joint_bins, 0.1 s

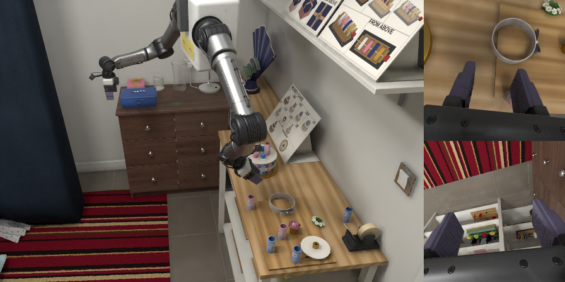R joints 9 47 -19 91 -132 86 28, 432 -446 241, 0 0 -100, -24 -97 0, 94. L joints -4 62 -90 108 45 -67 51, -112 367 141, -70 16 -70, 23 97 0, 50. Torso joints 702. Base. Camera 434 1455 1098, -25 -80 -54, -95 30 0

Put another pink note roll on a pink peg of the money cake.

128 128 128 128 128 128 128 255 131 128 130 119 135 131 117 134 128 128 128 128
